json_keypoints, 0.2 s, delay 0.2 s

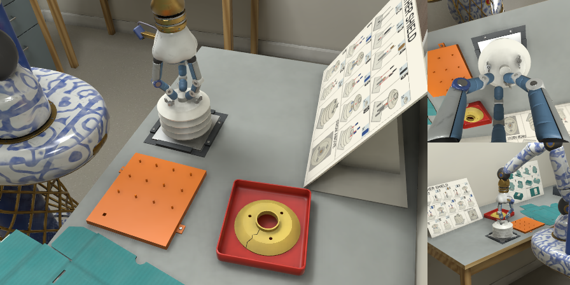R 407 133 123, 1 0 -100, 69 72 1, 21, tips 0 -18 147, 16 9 147, -16 9 147. Base. Camera 729 -473 614, -28 67 -69, 94 34 -6
{"arm": {"points": [405.8, 132.4, 242.6, 393.1, 117.9, 122.5, 421.2, 147.3, 122.8], "thumb": [0.0, -18.3, 146.7], "index": [15.7, 9.3, 146.6], "middle": [-16.0, 9.2, 146.8]}, "base": [0.0, 0.0, 0.000]}

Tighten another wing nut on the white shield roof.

{"arm": {"points": [390.6, 125.9, 242.0, 395.0, 105.1, 122.1, 388.1, 145.4, 121.9], "thumb": [0.0, -18.2, 146.2], "index": [16.0, 9.5, 146.8], "middle": [-16.1, 9.2, 146.7]}, "base": [0.1, -0.1, 0.000]}
